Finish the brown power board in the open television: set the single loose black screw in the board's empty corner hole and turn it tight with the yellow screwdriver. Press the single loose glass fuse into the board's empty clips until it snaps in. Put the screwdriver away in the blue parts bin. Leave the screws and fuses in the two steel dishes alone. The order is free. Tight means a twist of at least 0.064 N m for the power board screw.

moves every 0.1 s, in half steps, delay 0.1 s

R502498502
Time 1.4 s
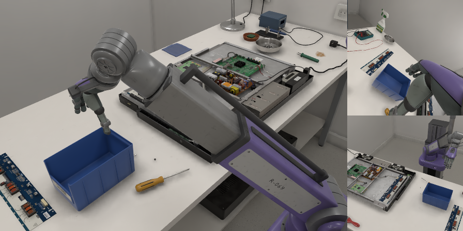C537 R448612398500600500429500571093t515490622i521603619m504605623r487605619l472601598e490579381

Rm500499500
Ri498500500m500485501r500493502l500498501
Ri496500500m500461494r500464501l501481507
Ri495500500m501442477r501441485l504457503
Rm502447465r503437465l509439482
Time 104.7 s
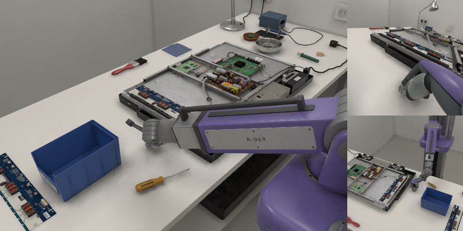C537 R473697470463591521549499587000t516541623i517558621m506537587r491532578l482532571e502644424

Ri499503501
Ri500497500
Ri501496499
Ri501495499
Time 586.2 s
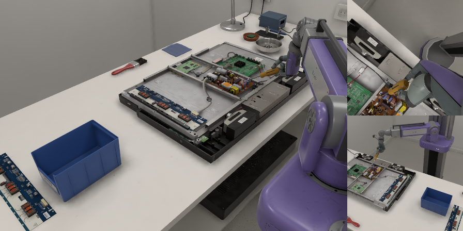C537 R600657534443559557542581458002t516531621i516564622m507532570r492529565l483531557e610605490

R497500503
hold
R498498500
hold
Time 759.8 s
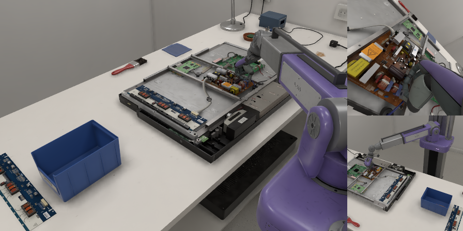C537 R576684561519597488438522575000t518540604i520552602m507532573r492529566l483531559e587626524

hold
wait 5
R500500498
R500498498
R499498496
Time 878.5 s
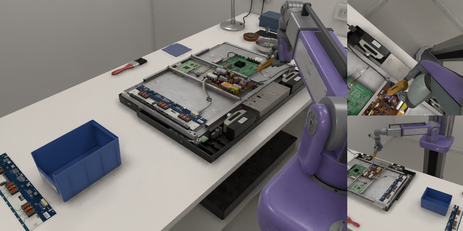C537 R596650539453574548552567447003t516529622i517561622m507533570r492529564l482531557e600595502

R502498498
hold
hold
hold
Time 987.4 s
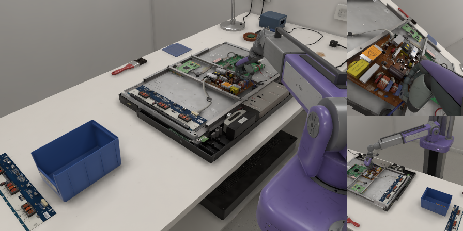C537 R576684561512598485434519573000t518540604i520552603m507533571r492529565l483531557e591626526

hold
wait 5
R500500498
hold
hold
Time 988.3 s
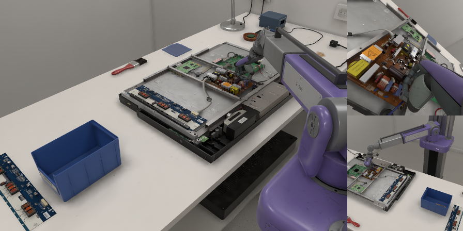C537 R575684561512598485434519573000t518540604i520553603m507533571r492529565l483531557e591626526

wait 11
Ri501497497m500500502r499500500l500500502
Rt500502498i500500499m500500503r500500503l500500505
Rt500499499i499504500m499502508r499501510l500501511
Rt500498500i499505501m499503513r500501507l500501508
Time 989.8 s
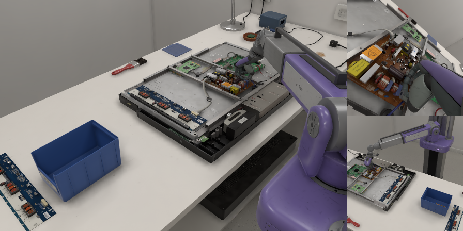C537 R575685561512598485434519573000t517540604i520554602m507533576r492529572l483531563e591626526

R500500500
Ri499504502r500501503l500501502
Rm500501503l500501502
Rt500498500i499504502m500501502r500501503l500501502
Ri499504503m500501502r500501502l500501502
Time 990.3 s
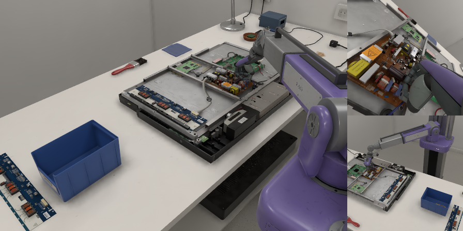C537 R576684561511598485434519573000t518539604i519556602m506536586r492531577l482532567e591626526

Ri499505503l500500504
hold
Rt500499501i499505503l500500502
Ri499505503
Ri499506503
Rt500499501
Ri499506504
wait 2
R500502498i498506503
R500500498t499499500
R500498498i498506503
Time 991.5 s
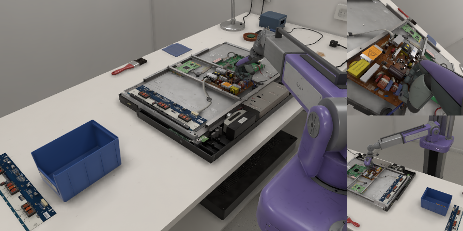C537 R576684560511598485434519573000t518538604i519558604m506536587r492532578l482532570e591626525

R500496500
R500494500
R500494500
R500490500
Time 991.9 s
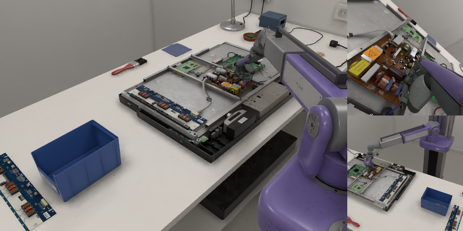C537 R576683560511598485434519573000t517538604i518560605m506536587r492532578l482532570e591625525

R498488500
R498484498t501502499i501497498m500500499
R500484498t501505497i502492495m500498496r500499496l501500497
R500488498t501501500i501497498m499500500r499500500l500500501
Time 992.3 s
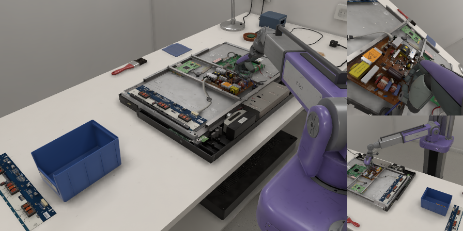C537 R576681561511598485434519573000t518539603i519559604m506536586r492532578l482532570e591623525

Rt500499500i500499499m500500501l500500501
Rt500501500i500499500m500500499r500499499l501500500
Rt500498500i499500500m500501501r500500501l500500501
Rt500500499i500497499m500500499r500500499l501500500
Rt500498501i500501501m500501502r500500501l500501502
hold
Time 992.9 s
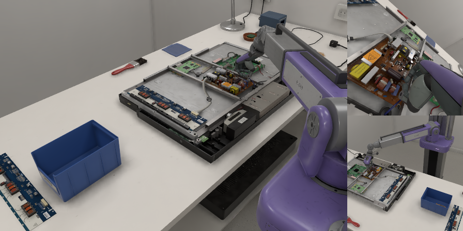C537 R576680561511598485434519573000t518538603i519557604m506536586r491531578l482532570e591622525

hold
R500490500
R502482498502500502500
R501476496510498508500r500500499
R503474493520496516500
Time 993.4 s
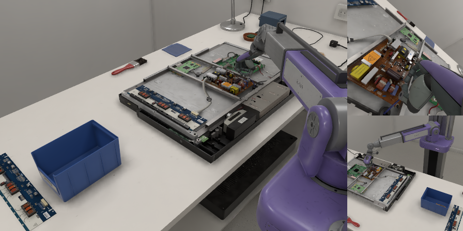C537 R576677560509599488434515573000t518538604i519558604m506537587r491531579l482533571e592621524

R503474493525494519500
R503476493525494519500
R503480495520494516500
R501486496513496514500
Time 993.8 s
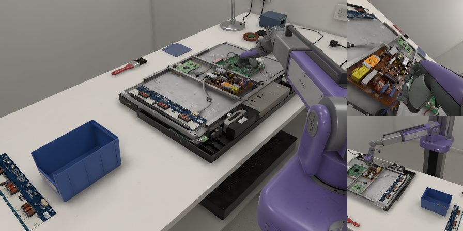C537 R575672560496600505430494571000t518538604i519558604m506537587r491531578l482533571e598621516

R502492498508498509500
hold
hold
R500500498
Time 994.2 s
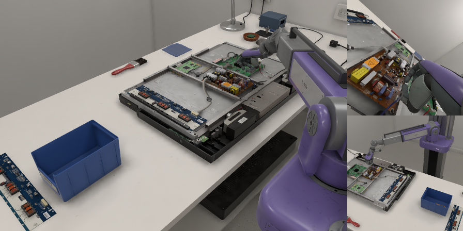C537 R576672560492599508430489570000t518538604i519558604m506537587r491531578l482533571e600622514

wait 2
Rt503502501i499503502m500500501
Rt523512502i498519509m499510516r499503504l500500501
Rt540527496i498550509m497547536r496523530l497508516
Rt542542484i503570493m495586527r491570538l487535531
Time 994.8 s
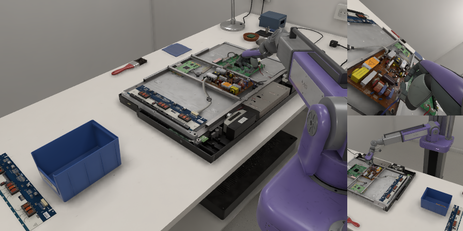C537 R576672560492599508430489570000t538547607i517576613m505547604r490535586l481533574e600622514

Rt524549472i506559484m497600496r493594518l479573519
Rt501544471i508533483m503568482r495588487l482579495
Rt490529479i506512491m503530482l486554482
Rt491513490i503500500m502505495
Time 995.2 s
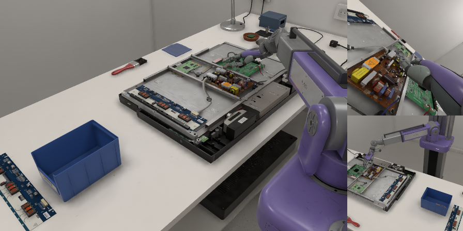C537 R576672560492599508429489570024t561600576i524635598m504643605r483635600l460613588e600622514

Rt496496503i496480516m500482512r500498502l498504496
Rt495479512i492449525m499440519r501460522l501487510
Rt485464513i493425519m501408499r505414512l510447518
Rt473454504i497434507m502414473r508405484l518426501
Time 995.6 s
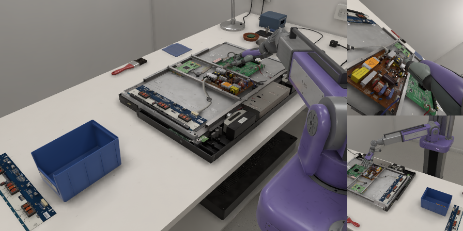C537 R576672560492599508429489570000t551585586i518591622m504589623r484602617l461602596e600622514

Rt472462495i500458497m502448466r508430463l519431479
Ri501487498m501483481l518464472
Rt491489496i500499500m501495492l510488481
Rt496497497i500499500m501497495r500498494l502496492
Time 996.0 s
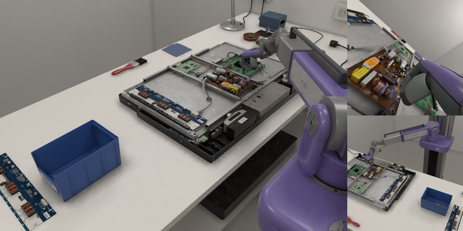C537 R576672560492599508430489570000t524547582i517554620m506538591r492532581l480534574e600622514

Rt498498499r500499497l501498496
Rt498498499i500497499m500499497
hold
Rt499499499i500498499
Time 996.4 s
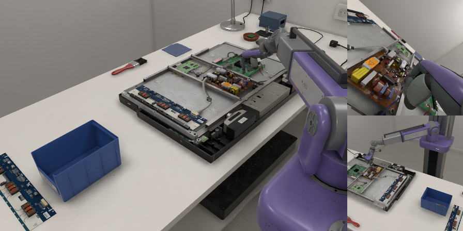C537 R576672560492599508429489570000t522545580i518550619m506536587r492531578l480532571e600622514

Rt499500499
hold
Ri500498500
R500500498i500498499
R500506498i500498500
R500514500i500501500
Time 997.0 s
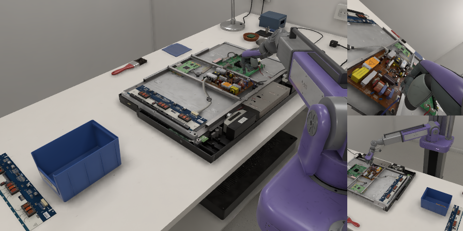C537 R576673560492599508429489570000t522545580i518548618m506536587r492531578l480532571e600622514

R498520500500502498500
R498522500
R500520500
R502516500
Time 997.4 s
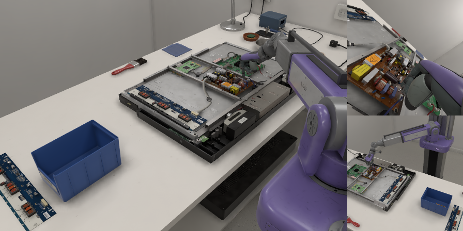C537 R575678560493599508430490571000t522545580i518550619m506536587r492531578l480532571e599626515

R500510498
R500506498
hold
hold
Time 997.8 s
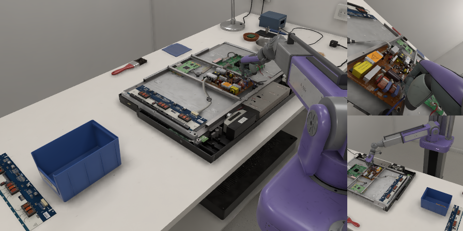C537 R575679560493599508430490571000t522545580i518550619m506536587r492531578l480532571e600628514

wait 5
R500502498
R500504498
R500504500
R500504500
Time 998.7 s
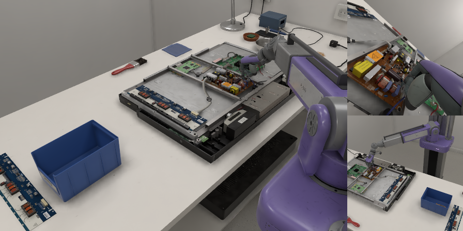C537 R575680560493599508430490571000t522545580i518550619m506536587r492531578l480532571e600628515

R500504500
R500502498
hold
hold
hold
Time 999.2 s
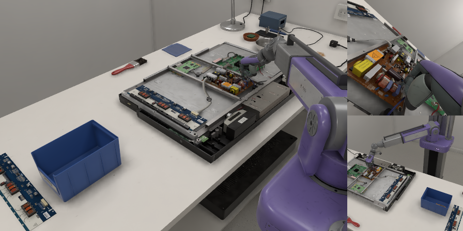C537 R575680560493599508430490571000t522545580i518550619m506536587r492531578l480532571e599629515

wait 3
R500502500
R500506500
R500508498
R500512498
R500514498
R500518498i499501500
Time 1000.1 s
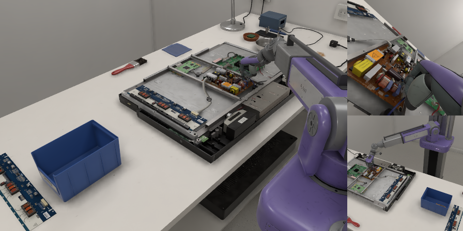C537 R575681560493599508430489571000t522545580i518549619m506536587r492531578l480532571e599629515

R500522500
R500500500i499502501
hold
hold
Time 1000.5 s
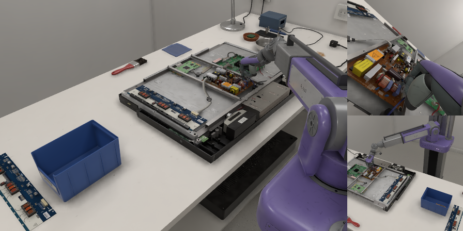C537 R575681560493599508430490571000t522545580i518550619m506536587r492531578l480532571e599629515

hold
hold
hold
R502486498
R502468498
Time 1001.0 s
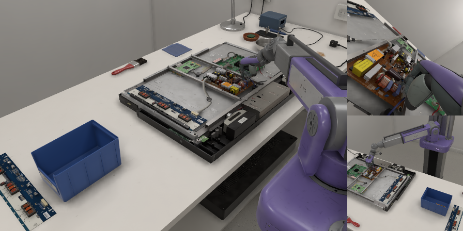C537 R575680560493599508430490571000t522545580i518550619m506536587r492531578l480532571e599628515

R502448498
R502436498i500499500
R507430492
R512430487
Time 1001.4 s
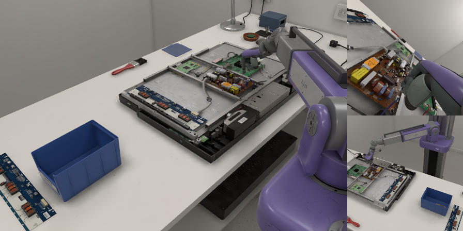C537 R576666559493599508430490571000t522545580i518550619m506536587r492531578l480532571e600618514

R515430485
R515434483
R515444485
R514454487
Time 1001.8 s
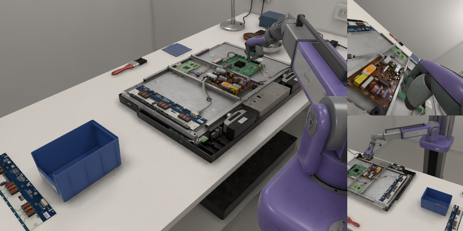C537 R579654556493599508430490571000t522545580i518550619m506536587r492531578l480532571e603606510

R510464490
R507474492
R503486495
hold
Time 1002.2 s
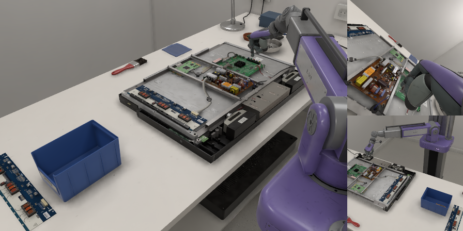C537 R581648555493599508430490571000t522545580i518550619m506536587r492531578l480532571e604602509

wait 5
Rt499500502i500503501m500500501
Rt499498513i499516503m499506511r499501505l500500501
Rt496480535i500533504m498521527r498510524l498505513
Rt495458540i501543501m498550535r496541542l494524530
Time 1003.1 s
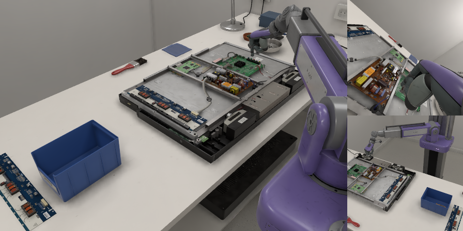C537 R581648555493599508430490571000t521545587i517558622m505539592r491531581l480532572e604602509

Rt495447529i503538497m499559526r496567536l490551531
Ri504523496m500550511r497564518l493562515
Ri503511497r500539501l497543502
Rt499493499m500510499r501515497l501522495
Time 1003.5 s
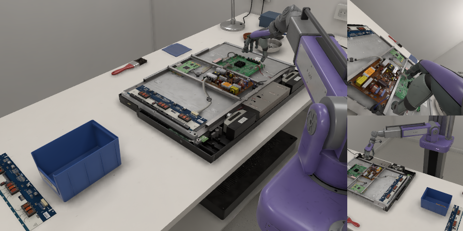C537 R581649555493599508430490571093t516492623i521602620m504603624r487601621l471592603e604602509

Rr501505498l501509496
Rl500506497
hold
Rl500502499
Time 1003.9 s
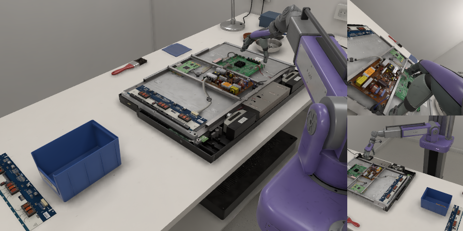C537 R581648555493599508430490571093t515490622i521603619m504605623r488605619l472601599e604602509

hold
hold
hold
hold
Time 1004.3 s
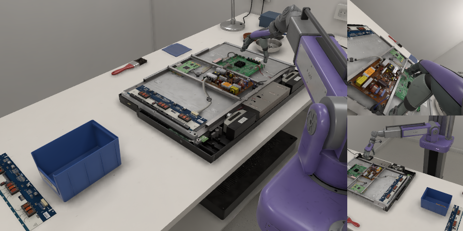C537 R581648555493599508430490571093t515490622i521603619m504605623r488606619l472602598e604602509

hold
hold
hold
hold
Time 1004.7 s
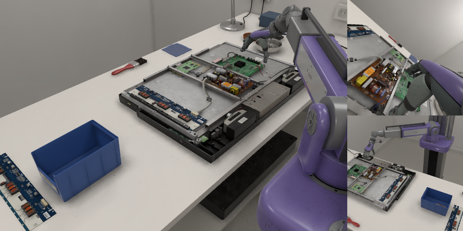C537 R581648555493599508430490571093t515490622i521603619m504605623r488606619l472602598e604602509

done
